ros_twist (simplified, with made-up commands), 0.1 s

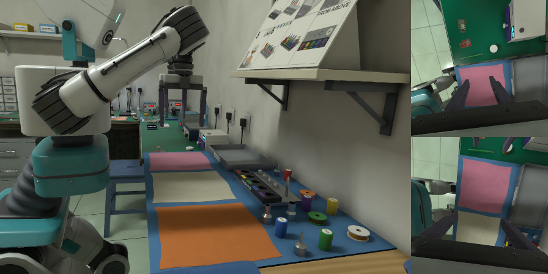R 383 24 167, 0 0 -100, 99 -12 0, 128. L 405 217 168, 0 0 -100, 99 -12 0, 60. Base. Camera 132 -877 326, 35 91 -21, 94 -34 4

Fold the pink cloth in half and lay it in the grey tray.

right_twist: {linear: {x: 0.003, y: 0.010, z: -0.191}, angular: {x: 0.00, y: 0.00, z: 0.00}}
right_gripper: {position: 0.109}
left_twist: {linear: {x: 0.013, y: 0.007, z: -0.190}, angular: {x: 0.00, y: 0.00, z: 0.00}}
left_gripper: {position: 0.057}
cmd_vel: {linear: {x: 0.000, y: 0.000}, angular: {z: 0.00}}
